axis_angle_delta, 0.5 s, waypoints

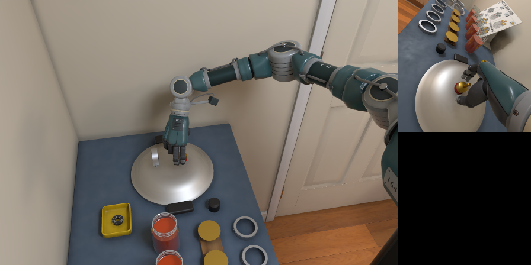R 501 -425 86, 1 0 -100, 33 94 1, 46, tips 15 16 125, 24 77 125, 6 78 125, -10 40 66, -21 40 59. Base. Camera 584 342 944, -13 -70 -70, -98 18 0

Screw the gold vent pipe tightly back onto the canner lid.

position: 0.0 0.0 -0.1; rotation: -0.01 -0.01 1.00 63.5; gripper: 4.6; thumb: 0.0 -0.1 -0.1; index: 0.0 0.0 0.0; ring: 0.0 0.1 -0.1; little: -0.1 0.0 0.0
base: 0.0 0.0 0.0
